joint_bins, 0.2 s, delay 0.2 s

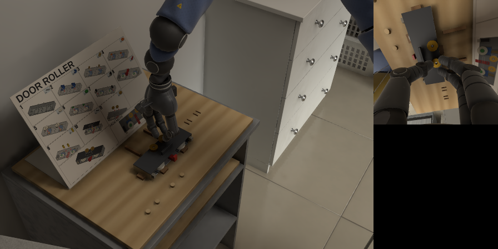R joints -5 130 -37 118 -36 18 -156, 431 -735 81, 0 0 -100, 2 -100 0, 9, tips 0 -16 176, 15 15 178, -15 15 178. Torso joints 625. Base. Camera 956 56 1023, -44 -57 -69, -79 61 0

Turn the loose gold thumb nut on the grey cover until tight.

128 128 128 128 128 128 128 15 128 128 128 128 128 128 128 128 128 128 128 128 128
